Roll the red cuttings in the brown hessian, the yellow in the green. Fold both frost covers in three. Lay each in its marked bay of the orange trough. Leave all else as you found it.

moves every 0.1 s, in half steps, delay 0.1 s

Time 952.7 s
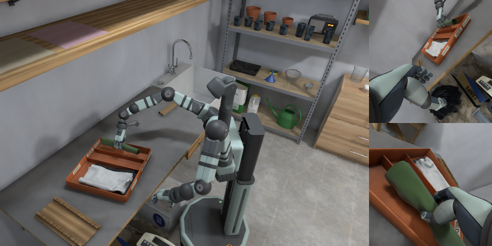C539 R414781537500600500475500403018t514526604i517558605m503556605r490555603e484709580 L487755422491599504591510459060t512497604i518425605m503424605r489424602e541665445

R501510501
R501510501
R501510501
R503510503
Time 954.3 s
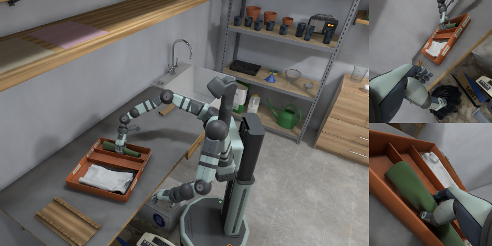C539 R415791538500600500475500403018t514526604i517558605m503556605r490555603e483715581 L487755422490599504591510459060t512497604i518425605m503424605r489424602e541665445

hold
R501494496
hold
hold
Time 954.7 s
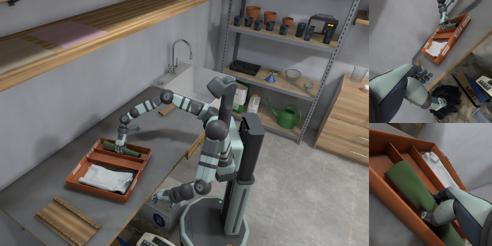C539 R415791538500600500474500403018t514526604i517558605m503555605r490555603e483714580 L487755422491599504591510459060t512497604i518425605m503424605r489424602e541665445

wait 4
R503500500
R504500501
R504500504501500501500
R506502506
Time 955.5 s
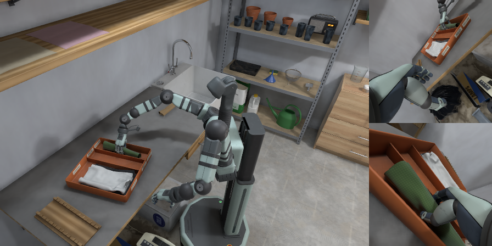C539 R415791538500600500475500403018t514526604i517558605m503556605r490555603e483714581 L487755422490599504591510459060t512497604i518425605m503424605r489424602e541665445

R506504506
R504506504
R501506501
R501504501
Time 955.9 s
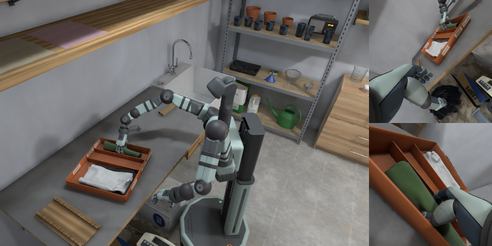C539 R415793539500600500475500403018t514526604i517558605m503556605r490555603e483714581 L487755422490599504591510459060t512497604i518425605m503424605r489424602e541665445

R504498501
hold
hold
R501498501
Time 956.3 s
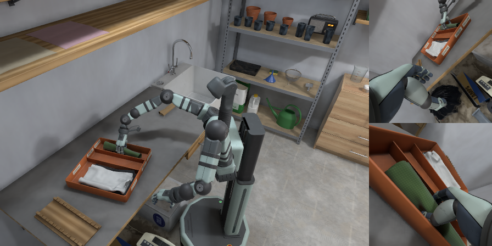C539 R415793538500600501475500403018t514526604i517558605m503556605r490555603e483714581 L487755421491599504591510459060t512497604i518425605m503424605r489424602e541665445

hold
hold
hold
hold
Rt499502500i500498500r500499500
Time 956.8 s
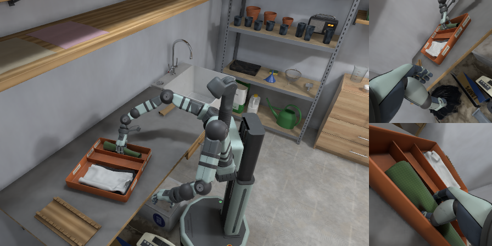C539 R415793539500600501474500403018t514526604i517558605m503556605r490555603e483714581 L487755422490599504591510459060t512497604i518425605m503424605r489424602e541665445

Rt499496500i501500500m500502500r500503500
Rt499494500i500501500m500503500r500504500
R501498501499502499500t499494500r500504499
R501498504t499491501i500502501m500505501r500504499
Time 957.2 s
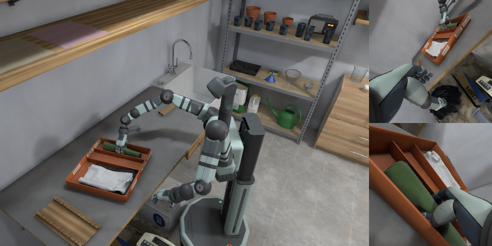C539 R415793538500600501474500403021t513524604i518559605m503556605r490558603e483714581 L487755421490599504591510459060t512497604i518425605m503424605r489424602e541665445

Ri500501500r500502500
R501496504499500501500t499489501i500502500m500508501r500502500
R501492501t499491501i500500499m500507501
R503488500t499488500i500503500m500511501r500503500
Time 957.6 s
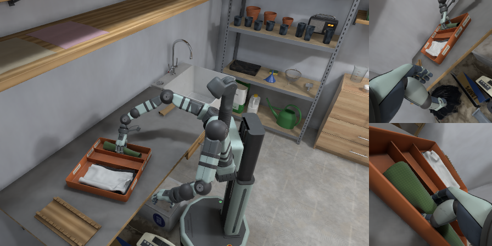C539 R415792539500600500473500404026t513520605i517561605m504556605r490561602e483714581 L487755422491599504591510459060t512497604i518425605m503424605r489424602e541665445

R503486497t500493500i500498500m500508501r500499500
R503486497t500491499i500502500m500511500r500502500
R501486496t500489499i500503500m500514500r500503500
R501486496t500492499i500502500m500512500r500502500
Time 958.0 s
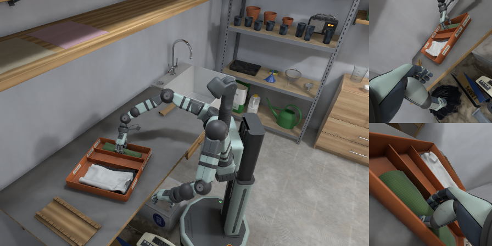C539 R415790538500600500473500404033t512515604i517561605m504560604r490562602e483713581 L487755422490599504591510459060t512497604i518425605m503424605r489424602e541665445

R501486496t500489499i500504500m500516501r500504500
R501490496i500502500r500502500
R501490496t500491500i500505501m500511501r500504500
R503488497t500491500i500504500m499511501r500504500
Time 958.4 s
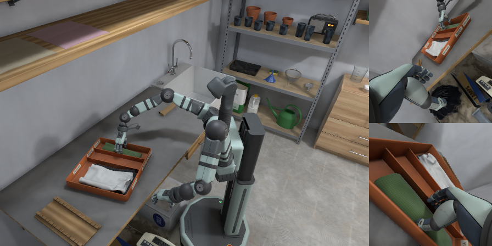C539 R415788537500600500473500404044t513510604i518565605m504568604r490566602e484712581 L487755422490599504591510459060t512497604i518425605m503424605r489424602e541665445

R501484496t500490500i500504500m499513501r500504500
R503488497
R500488497t500502500i500502500m500501500r500503500
R500488497t501510501i500499500m501494500
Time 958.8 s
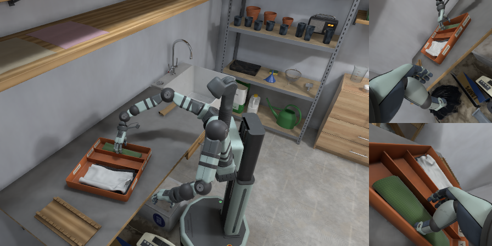C539 R414785536500600500474500404061t512501604i518570605m503580605r490570602e484711580 L487755422490599504591510459060t512497604i518425605m503424605r489424602e541665445

R500488497t501511501i500499500r500504500
R503488497t500501500i500504500
R503488497i500504500m500498500r500502500
R503488497t500496500i500503500m500498500r500499500
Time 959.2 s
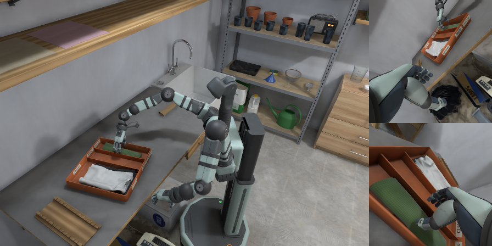C539 R414782536500600500474500404053t513507604i518572605m504574605r490574602e484710580 L487755422490599504591510459060t512497604i518425605m503424605r489424602e541665445

R501488499t500496500i500503500m500501500r500502500
R501488499
R501486499t500499500i500501500m500501500r500501500
R501486499t500498500i500502500m500502500r500502500
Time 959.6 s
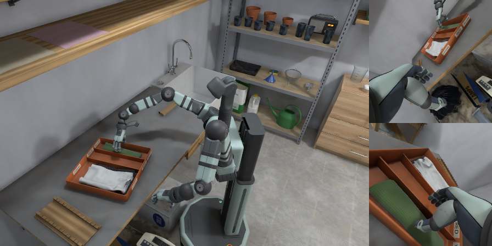C539 R414780535500600500474500404058t513504605i518575605m504575605r490575602e484709579 L487755422491599504591510459060t512497604i518425605m503424605r489424602e541665445

R503486500r500501500
R503488500t500499500i500501500m500501500
R504488501t500499500i500501500m500501500r500501500
R504488501t500499500
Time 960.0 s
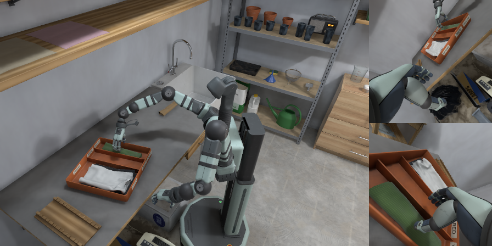C539 R414778535500600500474500404061t513503605i518576605m504576605r489576602e485708579 L487755422490599504591510459060t512497604i518425605m503424605r489424602e541665445

R503488503
R503488503t500498500i500501500m500501500r500501500
R503486503t500499500
R503486503
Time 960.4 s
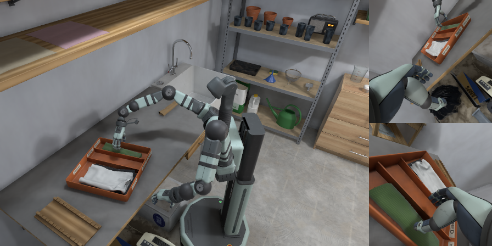C539 R414775535500600500474500404063t512502605i518577606m504577605r489577602e485706580 L487755422490599504591510459060t512497604i518425605m503424605r489424602e541665445

R503488503t500499500i500501500m500501500r500501500
R503488503
R503488503
R503488503m500501500r500501500
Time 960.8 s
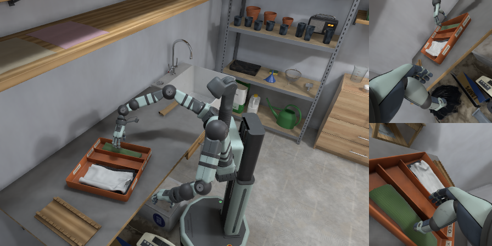C539 R414773536500600500474500404065t512501605i518578606m504578605r489578602e486705580 L487755422490599504591510459060t512497604i518425605m503424605r489424602e541665445

R504488504
R504486504
R504488504
R504488504
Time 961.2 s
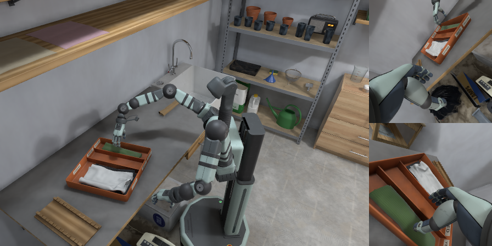C539 R414770537500600500474500404065t512500605i518578606m504578605r489579602e487704580 L487755422490599504591510459060t512497604i518425605m503424605r489424602e541665445

R504488507
R504488507
R504490504
R503492503
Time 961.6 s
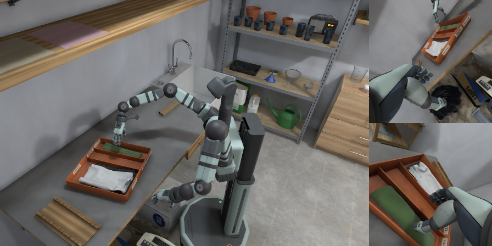C539 R415768538500600500474500404065t512500605i518578606m504578605r489579602e488703581 L487755422490599504591510459060t512497604i518425605m503424605r489424602e541665445

R503494503
hold
hold
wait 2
B500500498
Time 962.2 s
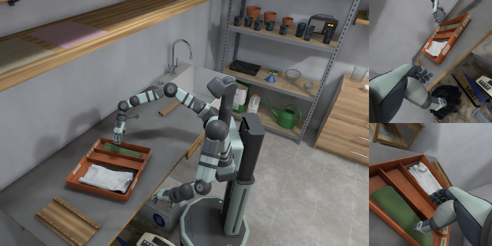C539 R415767538500600500474500404065t512500605i518578606m504578605r489579602e488702581 L487755422490599504591510459060t512497604i518425605m503424605r489424602e541665445

B500500489
B500500473
B500500457
B500500444
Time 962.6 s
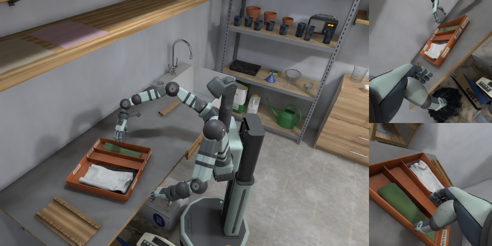C539 R417767549500600500467500406065t512500605i518578606m504578605r489579602e493702587 L481755428491599505587511452060t512497604i518425605m503424605r489424602e536665447

B500500436
B500500432
B500500433
B500500439
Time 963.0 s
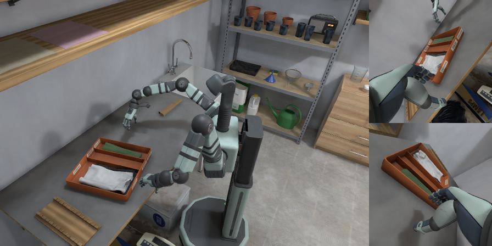C539 R426768576500600500451500413065t512500605i518578606m504578605r489579602e506702598 L468755445492599506578510438060t512497604i518425605m503424605r489424602e527665453

B500500449
B500500462
B500500479
hold
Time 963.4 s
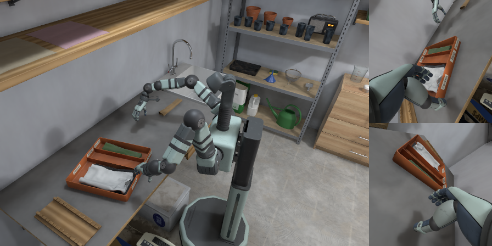C539 R437767596500600500439500421065t512500605i518578606m504578605r489579602e520702607 L460755461493599507568510428060t512497604i518425605m503424605r489424602e518665461

hold
hold
hold
hold
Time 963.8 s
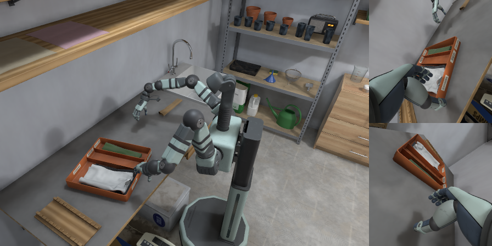C539 R437767596500600500439500421065t512500605i518578606m504578605r489579602e521702608 L459755461493599508568510427060t512497604i518425605m503424605r489424602e518665462

R509500497500508500500i500501500
R516500490500516500500
R523500486500522500500
R527502485500528500500t500499500m500501500
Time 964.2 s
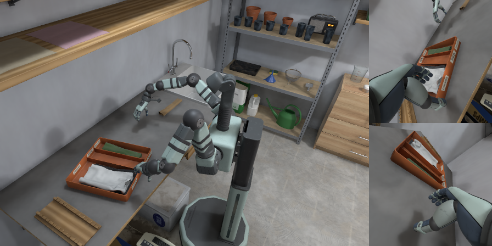C539 R439768595500600500433500426065t512500605i518579606m504578605r489579602e523700608 L459755461493599508568510427060t512497604i518425605m503424605r489424602e518665462

R530504482500532500500
R530506482500534500500
R530506482500534500500
R533504482500534500500i500501500r500501500
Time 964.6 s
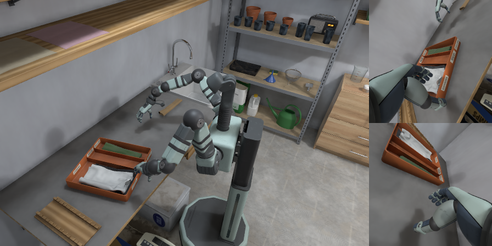C539 R445769591500600500417500444067t512499605i518579606m504579605r489579602e530693609 L459755461493599508568510427060t512497604i518425605m503424605r489424602e518665462

R533504482500534500500
R531504481500534500500
R531504481500534500500
R530504482500534500500m500501500
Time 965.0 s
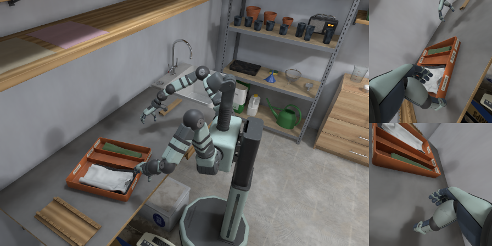C539 R452770588500600500405500468067t512499605i518580606m504579605r489580602e536687608 L459755461493599508568510427060t512497604i518425605m503424605r489424602e518665462

R530504482500534500500
R531504481500532500500
R531506481500532500500
R530506482499534499500t500499500r500501500
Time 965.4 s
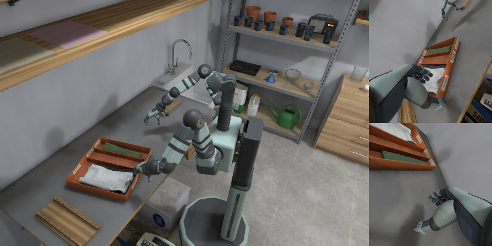C539 R459772583500600500400500496068t512499605i518580606m504580605r489580602e539681603 L459755461493599508568510427060t512497604i518425605m503424605r489424602e518665462

R530504482499536499500
R531504481500534500500
R531506481500534500500e492486466
R531504481500534500500i500501500
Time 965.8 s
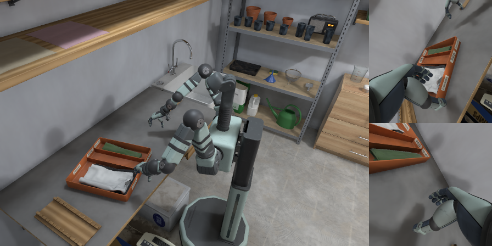C539 R464773580500600500402500518069t512498604i518580606m504580605r489580602e539678597 L459755461493599508568510427060t512497604i518425605m503424605r489424602e518665462

R531506484500536500500
R531506484500536500500
R531504481500534500500
R530504482500534500500m500501500r500501500
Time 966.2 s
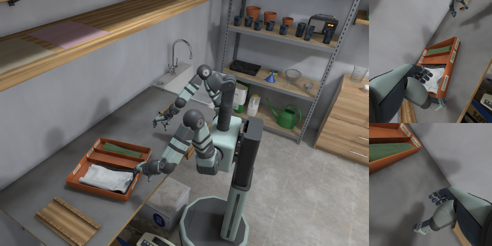C539 R471774575500600500411500546069t512498604i518581606m504580605r489580602e536674585 L459755461493599508568510427060t512497604i518425605m503424605r489424602e518665462

R531506484500534500500
R531504484500534500500
R533504482499536499500
R531504484497536500500t500499500
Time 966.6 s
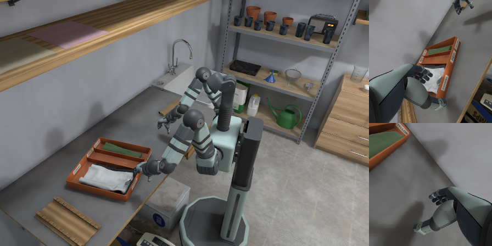C539 R477775572500600501424500565070t512498604i518581606m504581605r489581602e535673576 L459755461493599508568510427060t512497604i518425605m503424605r489424602e518665462

R531506484499534501500
R531506484500534500500
R531506484500534500500
R531504484500534500500i500501500m500501500r500501500
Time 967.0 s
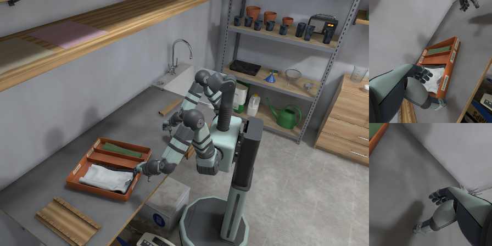C539 R483776568500600500443500582071t512497604i518581606m504581605r489581602e533673567 L459755461493599508568510427060t512497604i518425605m503424605r489424602e518665462

R533506482499534499500
R533506482499534499500e483512488
R533506485500534500500e476516501
R530504485500534500500e480514497
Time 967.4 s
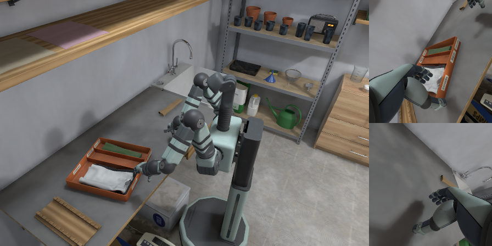C539 R490777564500600500466500594072t512497604i518582606m504581605r489582602e531675562 L459755461493599508568511427060t512497604i518425605m503424605r489424602e518665462

R531504484500534500500
R533504482500534500500
R533506482499534499500
R531506484499534499500t500499500i500501500m500501500
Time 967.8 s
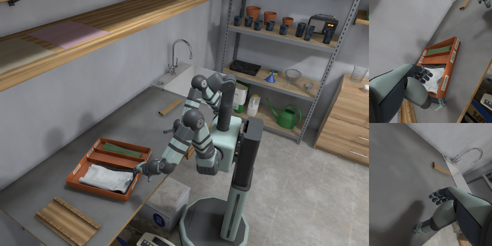C539 R497779560500600500495500600072t512497604i518582606m504582605r489582602e528678559 L459755461493599508568510427060t512497604i518425605m503424605r489424602e518665462

R531506486500534500500
R531506486500534500500
R531504484500534500500
R531504484500534500500r500501500
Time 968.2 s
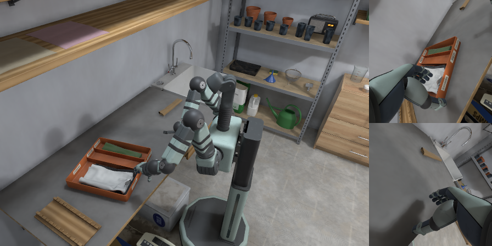C539 R503780557500600500517500598074t512496604i518583606m504582605r489582602e526679559 L459755461493599508568510427060t512497604i518425605m503424605r489424602e518665462

R531504484499532499500
R528504486499530499500
R523504489500526500500
R519504490500520500500
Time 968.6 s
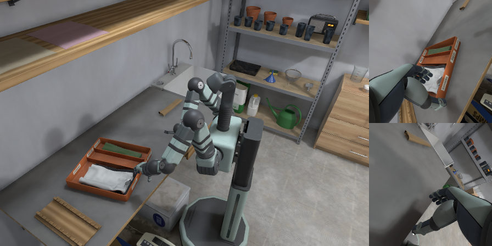C539 R509781553500600500540500592074t512496604i518583606m504582605r489583602e524681560 L459755461493599508568510427060t512497604i518425605m503424605r489424602e518665462

hold
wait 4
R503500503
hold
hold
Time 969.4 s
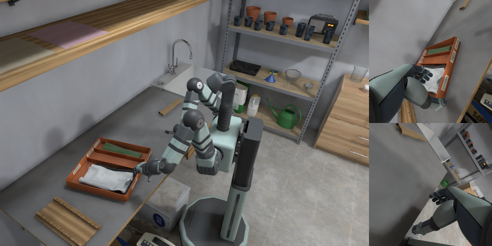C539 R510781552500600500546500589074t512496604i518583606m504582605r489583602e522682561 L459755461493599508568510427060t512497604i518425605m503424605r489424602e518665462

R504500501
hold
R501500504
R498500518500494500500
R494500537500486500500
